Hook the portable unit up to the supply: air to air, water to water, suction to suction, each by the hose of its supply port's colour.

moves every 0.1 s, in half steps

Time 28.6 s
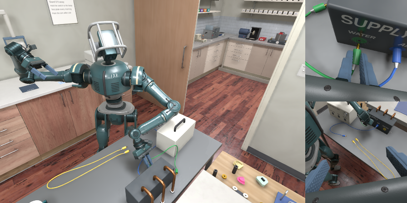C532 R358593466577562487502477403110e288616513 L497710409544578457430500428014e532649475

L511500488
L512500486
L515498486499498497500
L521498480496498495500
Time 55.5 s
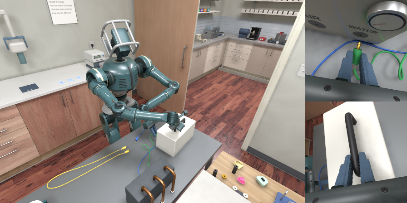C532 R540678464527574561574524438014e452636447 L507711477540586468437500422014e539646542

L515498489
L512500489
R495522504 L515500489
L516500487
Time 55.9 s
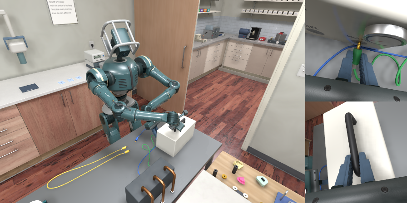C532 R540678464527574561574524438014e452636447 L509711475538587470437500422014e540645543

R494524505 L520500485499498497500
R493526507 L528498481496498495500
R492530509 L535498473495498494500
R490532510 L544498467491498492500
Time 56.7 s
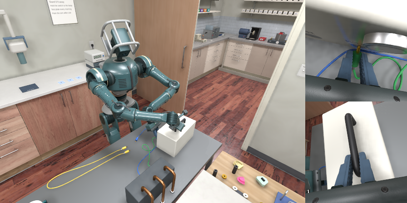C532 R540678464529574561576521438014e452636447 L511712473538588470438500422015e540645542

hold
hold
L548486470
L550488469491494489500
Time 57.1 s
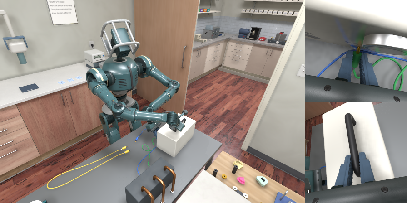C532 R540678464529574561576521438014e452636447 L512713472538587470438500422015e540645542

L549488471
L545486473492496487500
hold
hold
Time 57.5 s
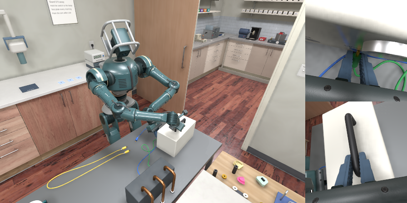C532 R540678464529574561576521438014e452636447 L513713471539587470438501422014e539645542

hold
hold
hold
hold
R488534511 L529486483496498495500
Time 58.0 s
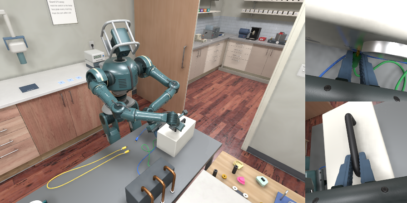C532 R540678464529574561576521438014e452636447 L513713471539587470438501422014e539645542

R490532508 L517490490498500499500
R493532503 L505498496498500499500
R497532501 L492504504
R498530499 L481506514
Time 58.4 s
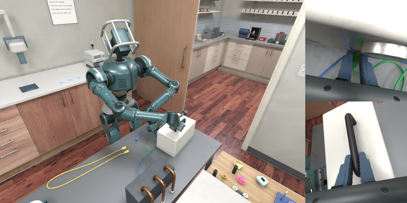C532 R540678464529573562576522438014e453636448 L512713472539587469438501422014e540645542

R499530497 L474504521500498500500
L472502522502492501500
L472502522502484501500
L475500519502476501500
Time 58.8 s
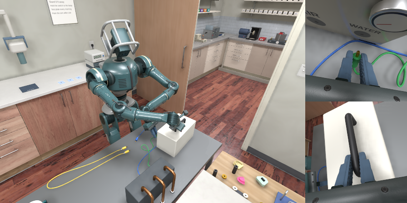C532 R540678464528573562576523439014e453636448 L506713477541587472443501418014e538647541

L474500516501468503500
L474500516502464504500
L474502516502464504500e475514480
L477502516501466503500e477502477
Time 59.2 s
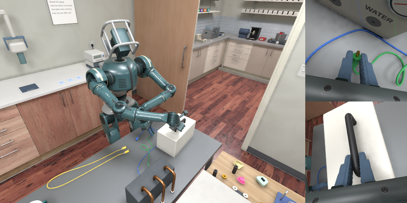C532 R540678464528573562576523439014e453636448 L500713481545588483464500407014e532651537

L478502514501468503500e479496478
L483506510502474504500e481500485
L488512506501480503500e486508493
L495512504
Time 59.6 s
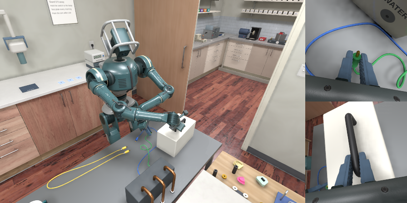C532 R540678464528573562576523439014e453636448 L496714483545589492483500401014e529652534

L500510500502496501500
L503508499
hold
hold
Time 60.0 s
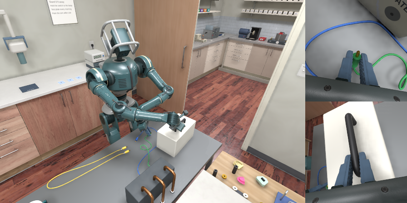C532 R540678464528573562576523439014e453636448 L495715484545589494485500401014e528653534

hold
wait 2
L505504496
L506504495
hold
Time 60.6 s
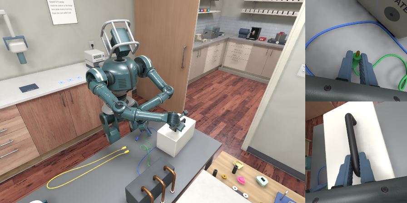C532 R540678464528573562576523439014e453636448 L496715483545589494485501401014e528653534

hold
hold
L504506498500500500509
L507510497
L514516497
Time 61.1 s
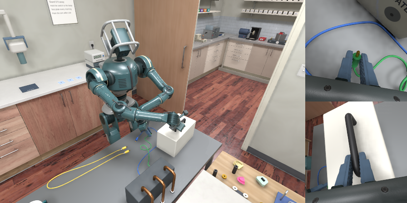C532 R540678464528573562576523439014e453636448 L496716483545589493485500401015e528653534

L519518496
L519520496
L519520496500500500500
L517520497500500500509
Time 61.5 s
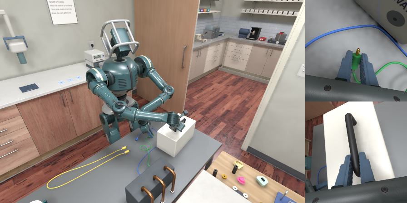C532 R540678464528573562576523439014e453636448 L500719483545589493485500401016e529653536

L512514496500500500514
hold
hold
hold
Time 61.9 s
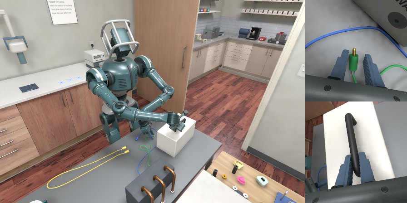C532 R540678464528573562576523439014e453636448 L501721483545589493485500401030e529654536

L501502498500500500525
L501500498
hold
L504498498
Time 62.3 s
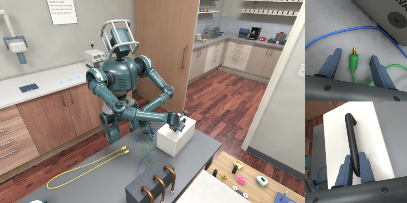C532 R540678464528573562576523439014e453636448 L501720483546589493485500401055e529654536

L504496498
L501492498
L498488499
L496476499
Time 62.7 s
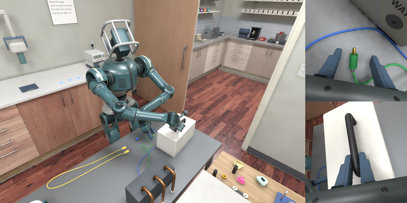C532 R540678464528573562576523439014e453636448 L500718483546589493485500401055e530653536

L494466498
L493458500
L493458500e506468487
L496468499e506462485
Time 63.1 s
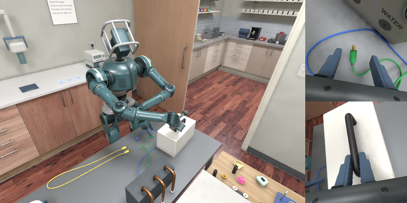C532 R540678464528573562576523439014e453636448 L498709483546589493485500401055e531649534

L497482498e502474489
Le501488496
hold
L504502498
hold
L504502498500500500493
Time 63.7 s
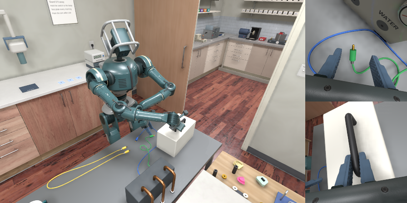C532 R540678464528573562576523439014e453636448 L498707483546589493485500401055e531645533

L503506499499498497500
L501510498500496493485
L501516498500492483500e474494475
L503520499499488473493e458488462
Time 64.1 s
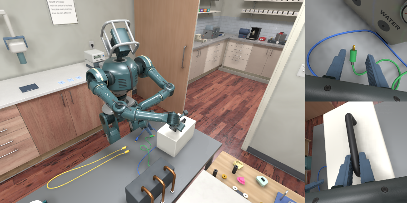C532 R540678464528573562576523439014e453636448 L498709483551586494488500401039e528645530

L503520499498486467500
L501522498498486467500
L503526499498488472500
L503528499499490477500
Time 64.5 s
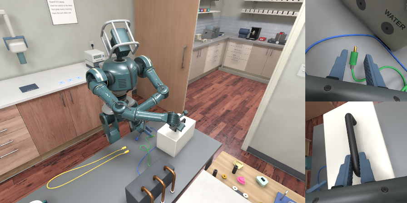C532 R540678464528573562576523439014e453636448 L498713483570571499498500400032e517647524

L504530501500494486500
L504530501500496493500
L506524499
L504516498
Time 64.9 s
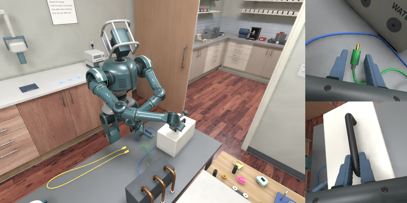C532 R540678464528573562576523439014e453636448 L498719484575566502502500400032e512651523

L502510497
hold
hold
L501502498500502500468
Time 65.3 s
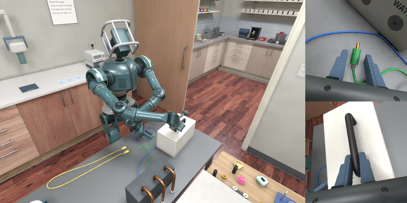C532 R540678464528573562576523439014e453636448 L498720484575566502502500400032e512651523

hold
hold
hold
hold
hold
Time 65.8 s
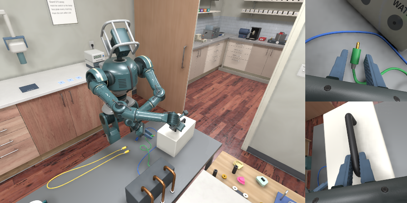C532 R540678464528573562576523439014e453636448 L498720484575566501501500400031e512651523

hold
hold
hold
hold
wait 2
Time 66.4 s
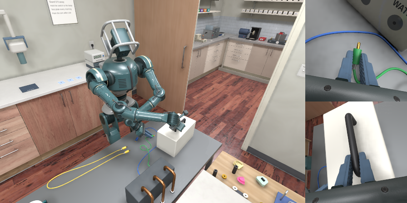C532 R540678464528573562576523439014e453636448 L498720484575566501501500400014e512651523

L503494499
L504486498
L506474495500504507500
L508468491501510516500
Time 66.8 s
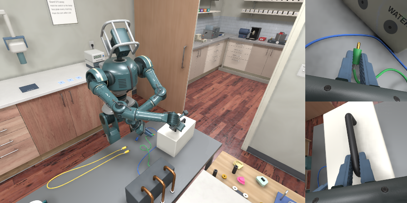C532 R540678464528573562576523439014e453636448 L499715483573568499499500400014e514649523

L515470486502518526500
L518476481503526534500
L519480479505534538500
L519486479504540537500
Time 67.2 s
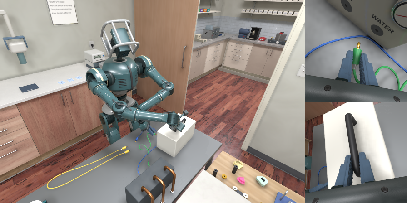C532 R540678464528573562576523439014e453636448 L502710480553584488478500403014e528641528

L520492482505544525500
L519500486504546512500
L516506491499546497500
L515510493495544489500
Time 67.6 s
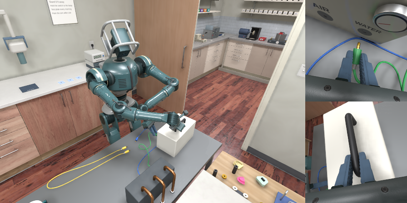C532 R540678464528573562576523439014e453636448 L505710478542587472447499415014e537637536

L511508495495532489500
L507506497497520493500
L504504498
L504504498
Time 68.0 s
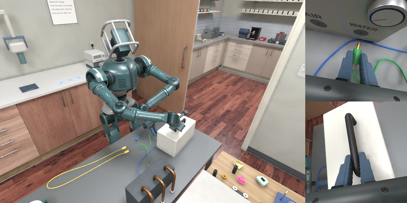C532 R540678464528573562576523439014e453636448 L506710477542584465436500423014e539635537

hold
hold
L506502495505500503500
L511502491509498508500
L514502487509498511500
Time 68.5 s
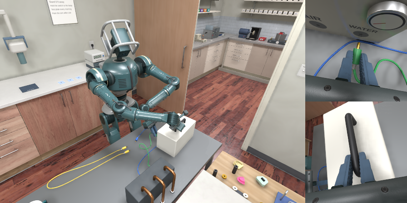C532 R540678464528573562576523439014e453636448 L507710477540586468437501423014e539635537

L514502487506498512500e505490503
L512500489504498508500
L512502489
L516502487500500500500
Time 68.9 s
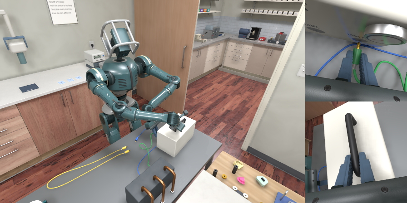C532 R540678464528573562576523439014e453636448 L509710474535589472438500422014e540633538

R498532499 L520502485
R497532501 L523502484498500496500
R495534504 L529502479496498495500
R493534507 L532502478495498494500
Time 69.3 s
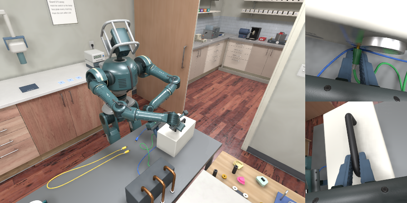C532 R540678464528573562576523439014e453636448 L511710473536589472438500422014e540633538

R492536509 L540500474494498491500
R490536510 L546500469492496490500
R488538511 L551500465491496489500
L549500468
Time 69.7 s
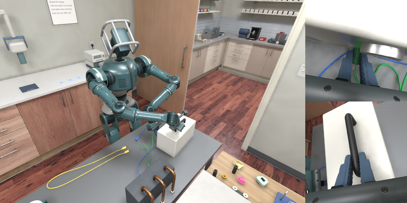C532 R540678464529573562576522438014e452636448 L512710472536589472438501422014e540633538

hold
L549500468491496489500
hold
L546500469
R493536507 L532500478495498494500
R496534502 L518502488498500499500
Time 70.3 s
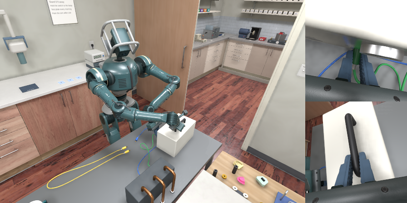C532 R540678464530573562576522438014e452636447 L512710472536589473438501422014e540633538

R498534499 L509502494498500499500
R501532496 L503504499498500499511
R502532494
hold
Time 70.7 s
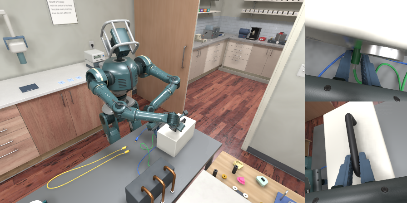C532 R540678464528573563576523439014e453636448 L512710472535589472438500422024e540634538

L501504498
L501502498500500500509
L499496502
L495490504500502500500
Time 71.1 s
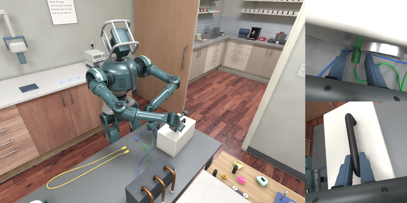C532 R540678464528573563576523439014e453636448 L511710473536589472438500422034e540634538

L484486506500508500500
L474482506501516503500e504482501
L464486507501528506500e504478501
L455494505501538506500e507484505
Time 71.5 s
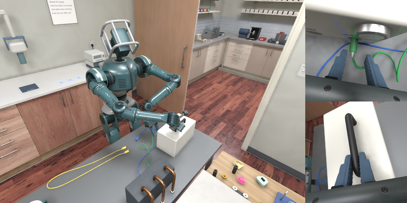C532 R540678464528573563576524439014e453636448 L505706474531590468429499430034e541630539

L451500505501546506500
L449502504501550506500
L452502503499548504500
L452502503499548502500
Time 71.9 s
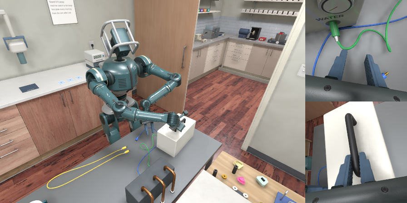C532 R540678464528573563576524439014e453636448 L494705476516590460409497458034e542629540

L451504505496550499500
L448508505493552500500e498492496
L447514507488552499500
L447518507487552498500
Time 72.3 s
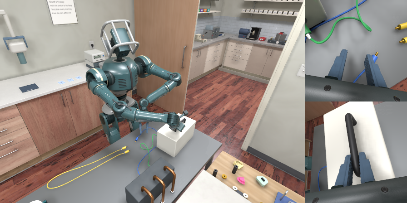C532 R540678464528573563576524439014e453636448 L482706478500587452400497495034e542628539

L452522510484550499500
L459524510486542500500
L471522507488530499500
L482516502492520502500e497512501
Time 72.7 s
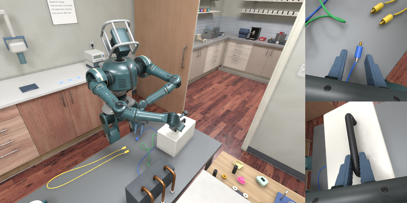C532 R540678464528573563576524439014e453636448 L473710480486582445403500525034e542633540

L493510500
hold
L504502498500500500500
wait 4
L505502496
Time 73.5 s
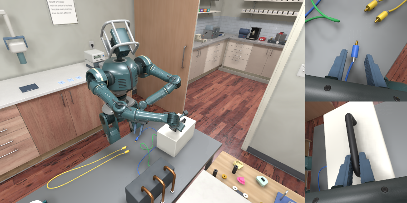C532 R540678464528573563576524439014e453636448 L472711480483581444405501530034e542633540

hold
hold
hold
L502508494
L501514488502498501500
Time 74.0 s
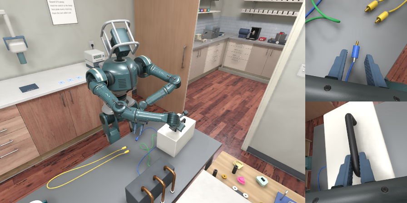C532 R540678464528573563576524439014e453636448 L472712480483581444405501530034e542634540

L499522487
L499530484
L497534486
L499532487500498500500
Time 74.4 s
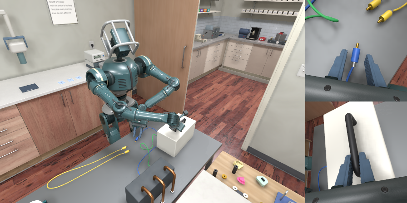C532 R540678464528573563576524439014e453636448 L471717477483581444404500529034e539638539

L501524491
L503514495e497504498
L504508498e499496497
L504504498
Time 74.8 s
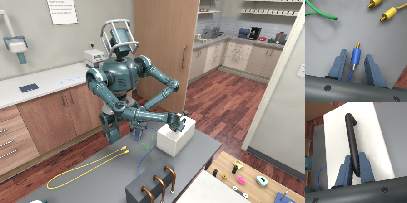C532 R540678464528573563576524439014e453636448 L471720476484581444404500528034e538640538

hold
L502500497501500503466
hold
L504502498500500500500
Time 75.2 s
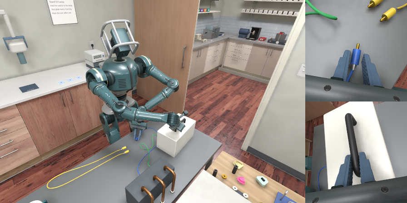C532 R540678464528573563576524439014e453636448 L470720476483581444404499528019e538640538

hold
hold
hold
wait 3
L504496498
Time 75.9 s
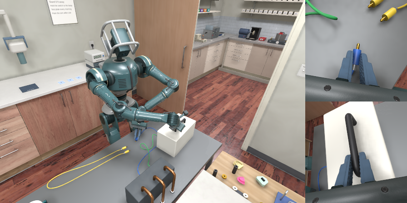C532 R540678464528573563576524439014e453636448 L471720476484581444404500528014e538640538

L504486498
L511468498502498501500
L523454499502494501500
L546440500503486499500e527442517
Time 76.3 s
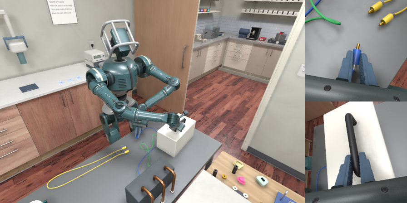C532 R540678464528573563576524439014e453636448 L472714477485581444403500526014e540635539

L564432503504480501500e529436525
L578438510506476499500e536440539
L586452516506472499500e537448548
L592472522504470501500e532464552
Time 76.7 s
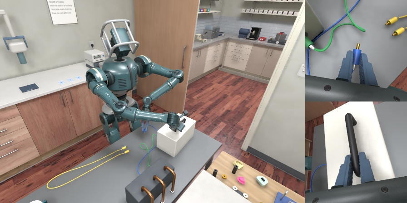C532 R540678464528573563576524439014e453636448 L487701479495583445400500509014e548623547

L597488525504466501500e534482560
L594508529502460501500e526504554
L586522530500456500500
L573530528498450499500
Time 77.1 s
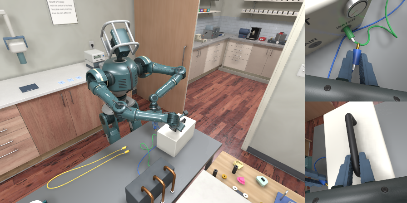C532 R540678464528573563576524439014e453637448 L506701486510584446402499481014e554623558

L562532523497446498500
L548534519497442498500e493544495
L539532515497440498500
L526528511498444496500
